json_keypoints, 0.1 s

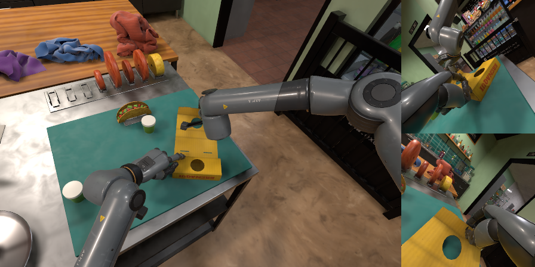R 714 -84 52, 35 -12 -93, 88 -30 37, 0, tips 18 55 118, 25 67 124, 6 67 124, -15 70 121. L 534 95 30, 21 -35 -91, -49 77 -41, 0, tips 35 -78 93, 30 -111 120, 6 -40 65, -13 -37 60. Base. Camera 218 181 636, 55 -30 -78, -33 -93 13
{"right": {"points": [671.4, -70.4, 163.6, 704.9, -81.3, 48.5, 722.5, -87.3, 55.9], "thumb": [17.9, 55.0, 117.9], "index": [25.3, 66.6, 123.7], "middle": [5.6, 67.2, 123.9], "ring": [-14.6, 69.5, 120.7]}, "left": {"points": [508.9, 137.9, 139.0, 529.4, 103.2, 25.5, 539.1, 87.8, 33.7], "thumb": [35.0, -78.3, 93.3], "index": [29.6, -110.5, 120.2], "middle": [5.6, -40.2, 64.8], "ring": [-13.0, -37.3, 59.9]}, "base": [0.0, 0.0, 0.000]}

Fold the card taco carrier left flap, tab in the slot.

{"right": {"points": [655.0, -63.4, 139.2, 705.1, -80.3, 31.0, 721.3, -85.9, 41.2], "thumb": [20.0, 66.3, 111.8], "index": [24.3, 54.3, 119.7], "middle": [5.6, 60.6, 121.5], "ring": [-14.7, 66.2, 119.8]}, "left": {"points": [502.6, 134.9, 125.2, 525.0, 102.6, 11.4, 535.5, 87.7, 19.4], "thumb": [35.5, -77.7, 94.0], "index": [27.5, -91.7, 125.6], "middle": [5.6, -40.2, 65.6], "ring": [-12.8, -37.4, 59.8]}}
